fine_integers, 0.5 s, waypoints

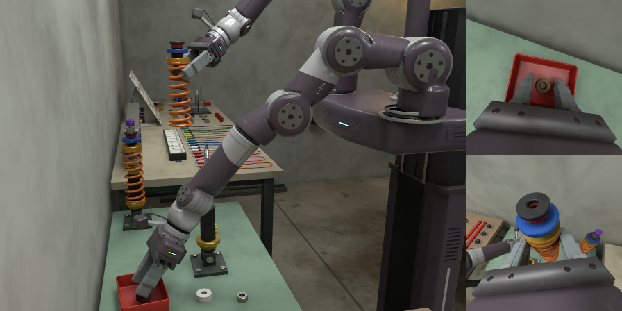R 509 -149 1179, 75 36 -55, 43 -90 0, 58. L 638 122 742, 56 8 -82, 15 -99 0, 43. Base. Camera 616 970 1274, -21 -94 -28, -98 21 0
50889,-14928,117916,-25326,-5664,-13630,5788,63788,12199,74212,-29524,-2184,-9184,4313,0,0,0

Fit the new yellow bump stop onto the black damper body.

50787,-14941,118098,-25285,-5651,-13693,4761,53616,12416,85783,-30535,5062,-11561,4313,-6,-1,1
